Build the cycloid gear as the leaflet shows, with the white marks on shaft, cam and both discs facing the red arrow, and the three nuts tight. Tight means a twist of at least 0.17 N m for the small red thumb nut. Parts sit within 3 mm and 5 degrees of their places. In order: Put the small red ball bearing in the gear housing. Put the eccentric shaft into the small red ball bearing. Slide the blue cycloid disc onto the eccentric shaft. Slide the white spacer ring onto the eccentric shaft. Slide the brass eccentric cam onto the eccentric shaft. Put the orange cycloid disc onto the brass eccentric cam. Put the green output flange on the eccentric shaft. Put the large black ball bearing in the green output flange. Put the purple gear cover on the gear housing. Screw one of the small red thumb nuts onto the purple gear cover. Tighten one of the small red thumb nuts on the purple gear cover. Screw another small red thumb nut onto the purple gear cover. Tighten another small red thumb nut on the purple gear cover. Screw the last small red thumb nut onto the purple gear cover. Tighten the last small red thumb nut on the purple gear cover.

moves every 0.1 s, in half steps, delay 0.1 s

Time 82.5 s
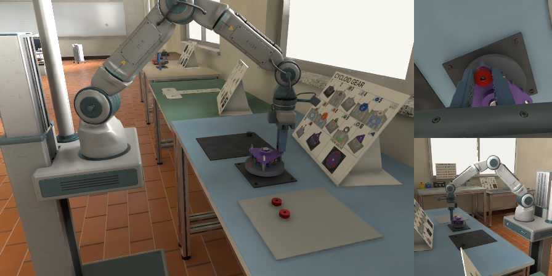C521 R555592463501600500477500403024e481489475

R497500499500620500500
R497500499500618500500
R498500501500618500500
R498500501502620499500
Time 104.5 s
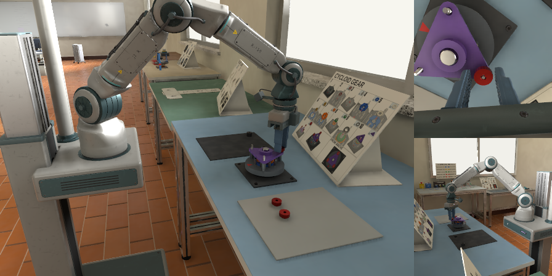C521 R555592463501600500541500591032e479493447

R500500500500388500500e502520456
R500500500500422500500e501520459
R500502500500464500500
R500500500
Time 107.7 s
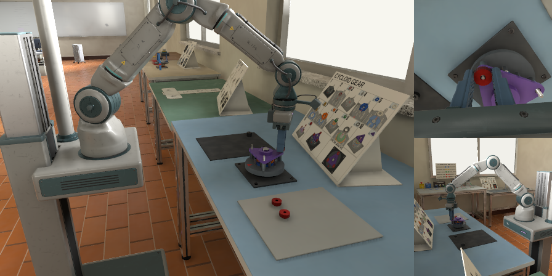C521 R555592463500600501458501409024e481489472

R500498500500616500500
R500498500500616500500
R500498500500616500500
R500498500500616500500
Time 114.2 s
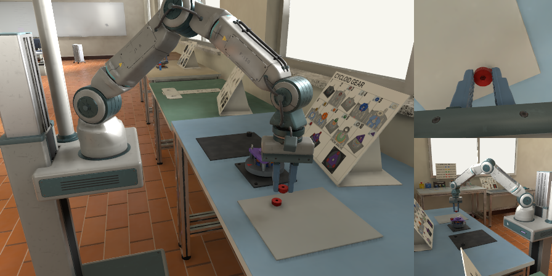C521 R544593409500600500400500495024e483493457

R493492543501392502500
R493492543501392502500
R491492544500390500500
R493492543500390500500
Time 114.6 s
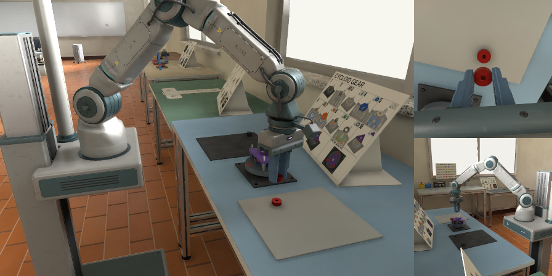C521 R542592418500600500431500428024e478488456

R493492543500390500500
R494492545501392502500
R491492544501392502500
R493490543500390500500
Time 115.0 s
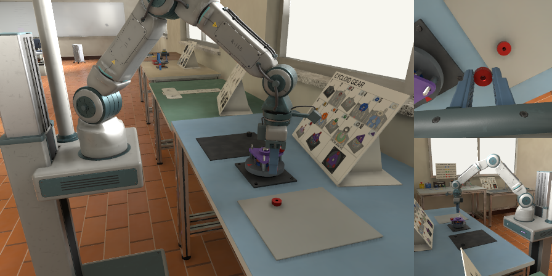C521 R541590427500600500500500400024e473485455

R491492542500390500500
R493492543502390499500
R491492544502390499500
R493492543500390500500
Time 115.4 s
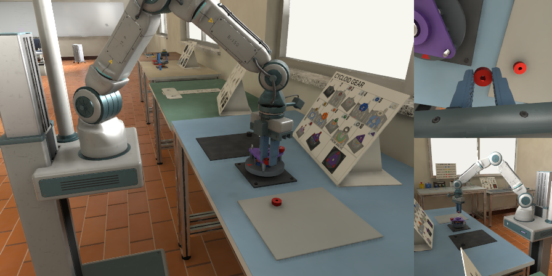C521 R539589435500600500569500428024e469482453

R491492544500390500500
R493492543500390500500
R493492543500390500500
R493490543500390500500
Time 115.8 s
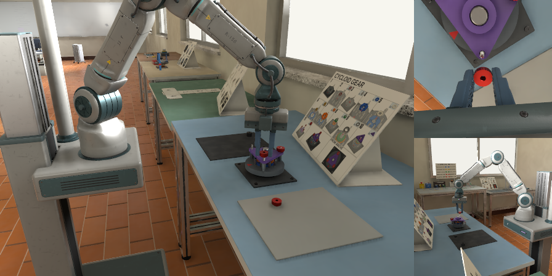C521 R538587444500600500600500496024e465480451

R491490544500392500500
R491492544500392500500
R494492545502390499500
R493492543502390499500
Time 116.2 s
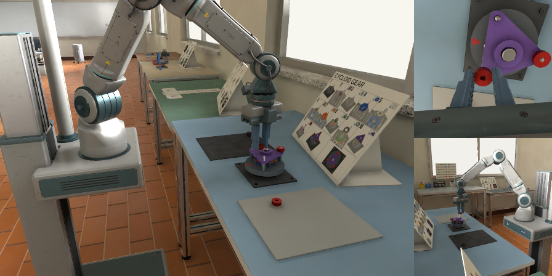C521 R537585453500600500575500567024e463479449

R493492543500390500500
R491492544500390500500
R493492548500392500500e498506477
R492502546502416499500e504512471
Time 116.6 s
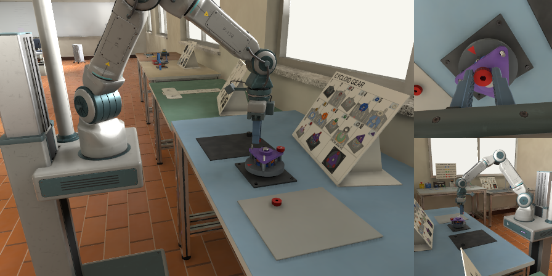C521 R535584462500600500508500600024e462480446

R493522542502456499500e512514482
R495530530e516512498
R498518516e510506505
R500504504500500500500e504502500
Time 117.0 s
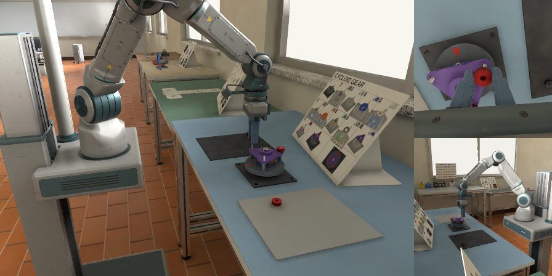C521 R534588468500600500488500599024e464482444

Re502500499
R500500500
R500502500
R498510501
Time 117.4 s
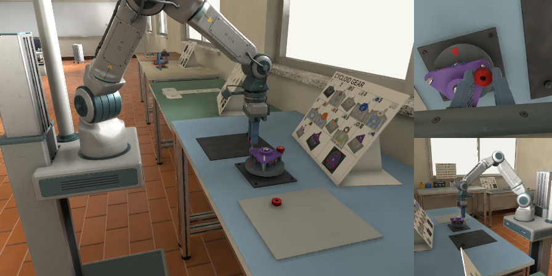C521 R534588468500600500488500599024e464482444

R500520500
R501524502
R500520500500508500500
R500514500500546500500
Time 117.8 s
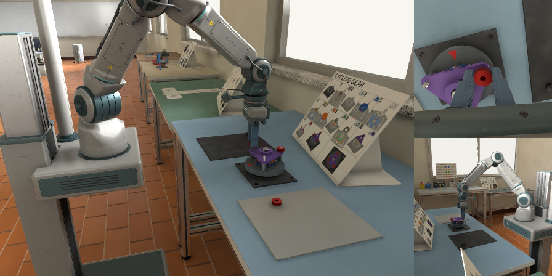C521 R534592469500600500490500599024e466483444

R500504500500588500500
R502502499500614500500
R502502499500618500500
R502502499500620500500
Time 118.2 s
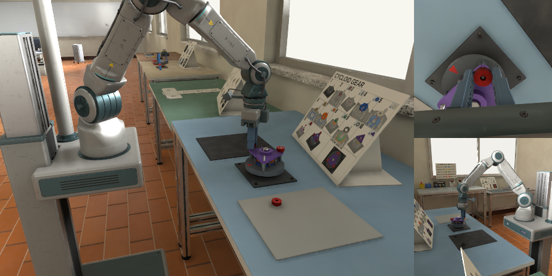C521 R534592469501600500556499583024e466481451

R502502499501620502500
R502502499501620502500
R502502499500618500500
R502502499500618500500
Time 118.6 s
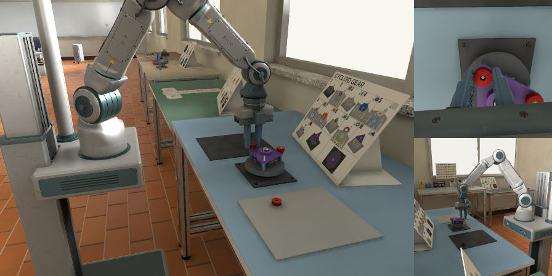C521 R534592469501600501599499515024e466479458

R502500499500620500500
R502500499500620500500
R502500499501620502500
R502500499501618502500
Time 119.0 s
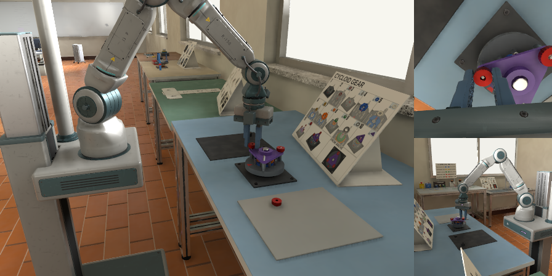C521 R534592469501600501578500437024e466478465

R502500499501618502500
R502500499500620500500
R502500499500620500500
R502500499500620500500
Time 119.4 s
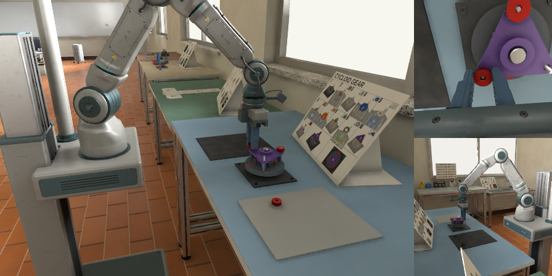C521 R534592469501600500506500400024e467477472

R502500499500618500500
R502500499500618500500
R502500499502620499500
R502500499502620499500
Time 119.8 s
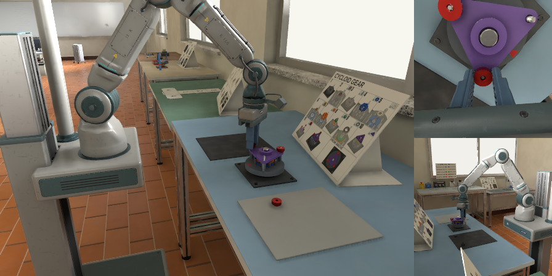C521 R534592469501600500431501428024e467478479

R502500499500620500500
R502500499500618500500e502506527
R502500499500620500500
R502500499502620499500
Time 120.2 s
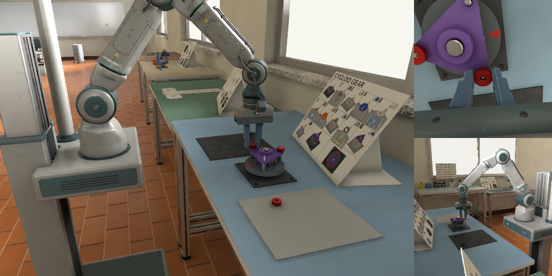C521 R534593469500600500400500502024e468479485

R502498499500620500500
R502498499500618500500
R502498499500618500500
R502498499500618500500
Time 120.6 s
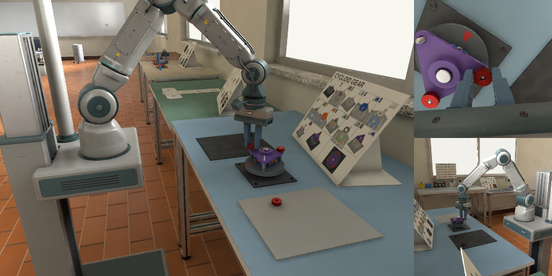C521 R534593469500600501434500575024e468481492

R502498499500620500500
R502498499499620498500
R502498499499612498500
R502498499500574500500
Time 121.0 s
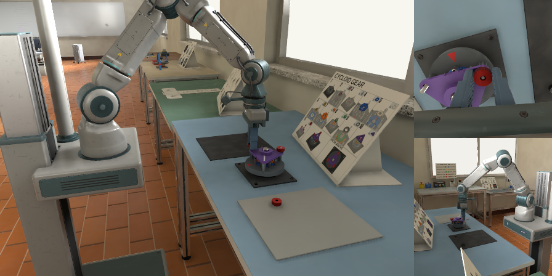C521 R534593469500600500500500600024e469483498

hold
hold
hold
R502498499499500498510
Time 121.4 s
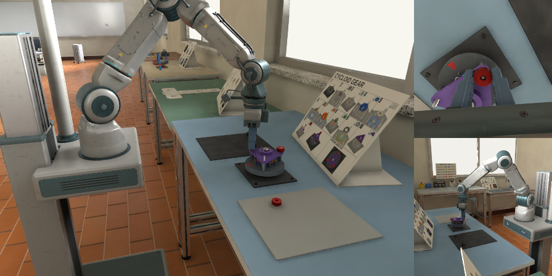C521 R534593469500600500523500597024e470484502

R502498499499500498508
hold
hold
R500500500500474500500
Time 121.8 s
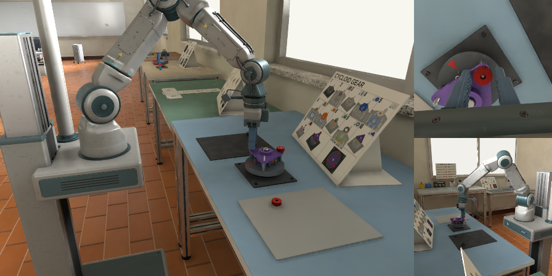C521 R534592469501600500523500597032e469484502

R500500500500430500500
R499500498500396500500
R499500498500382500500
R500500500500380500500
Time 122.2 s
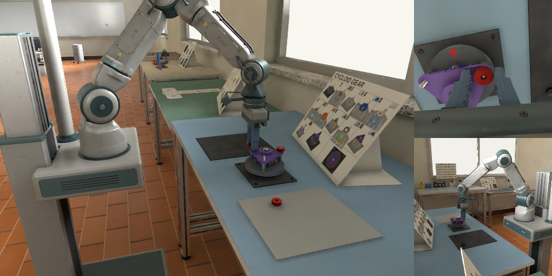C521 R534592468501600500463500593032e469482495

R500500500498380501500
R500500500498382501500
R500500500500382500500
R500500500500382500500
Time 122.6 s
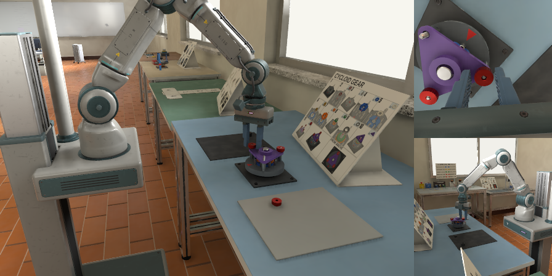C521 R534593469501600500407501536032e468479488

R500500500500380500500
R498500501500380500500
R500500500500380500500
R500500500500382500500
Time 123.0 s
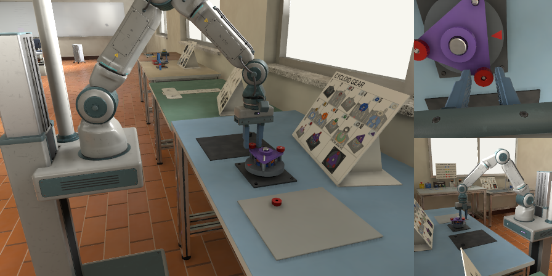C521 R534592468501600501411501455032e467478481

R500500500500382500500
R500500500500382500500
R500500500500380500500
R500500500499380498500
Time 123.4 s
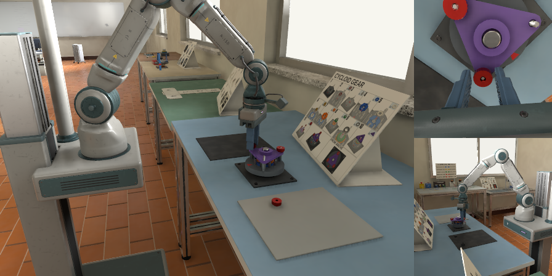C521 R534592469501600501463501407032e467478476

R500500500499382498500
R498500501499382498500
R500500500498382501500
R500500500498380501500
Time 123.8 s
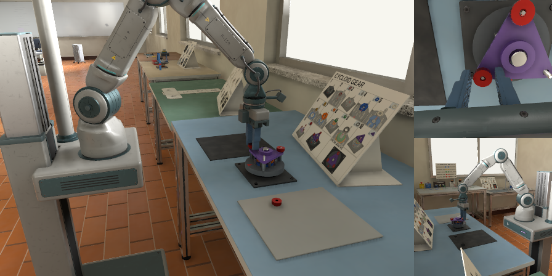C521 R534592469501600500552500415032e467478468

R500500500500380500500
R500500500500382500500
R500500500499382498500
R500500500499382498500
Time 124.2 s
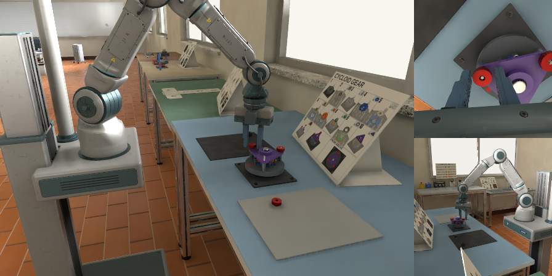C521 R534592469500600500598500481032e467478462

R497500499500380500500
R499500498500380500500
R500500500500380500500
R501500502499382498500
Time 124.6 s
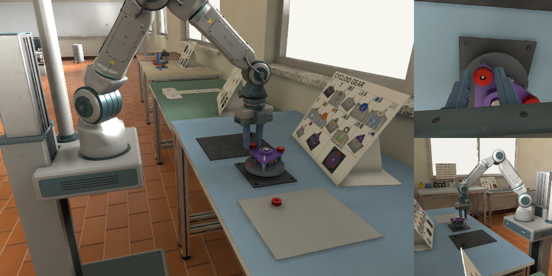C521 R534592468500600500580500560032e466480454

R500500500499382498500
R500500500500382500500
R500500500500382500500
R500500500502406499500
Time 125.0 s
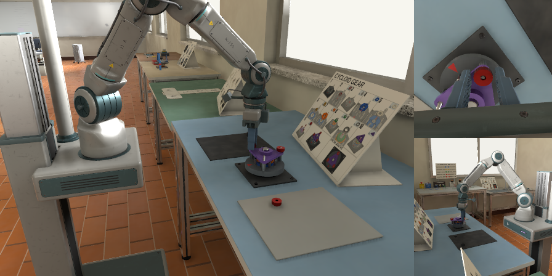C521 R534592469500600500510500599032e466482447

R498500501502450499500
R500500500500484500500
hold
hold
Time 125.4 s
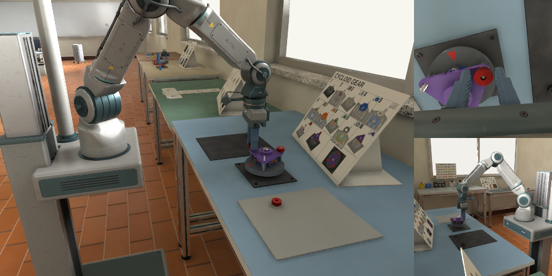C521 R534592469500600500487500599032e466483444

hold
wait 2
R499500498
hold
hold
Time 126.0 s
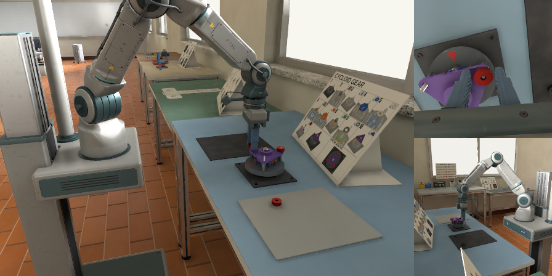C521 R534592468500600500488500599032e466483444

hold
R498500501500500500468
hold
hold
hold
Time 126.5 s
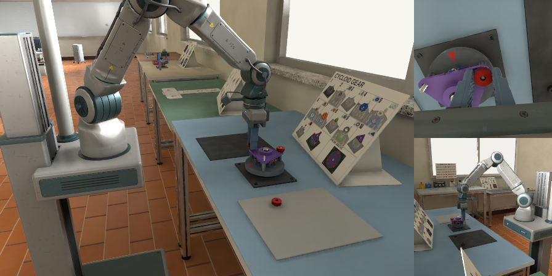C521 R534593469500600500488500599024e466483444

R499500498500526500500
R499500498500570500500
R499500498500604500500
R499500498501618502500
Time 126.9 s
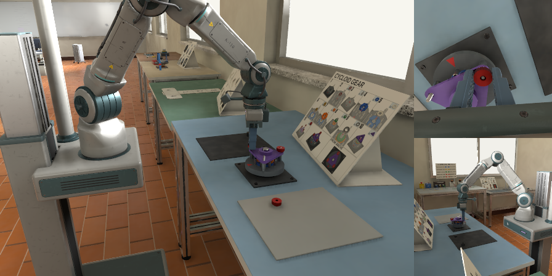C521 R534593469501600501527499596024e466481448

R499500498501620502500
R499500498501620502500
R499500498501620502500
R499500498501620502500
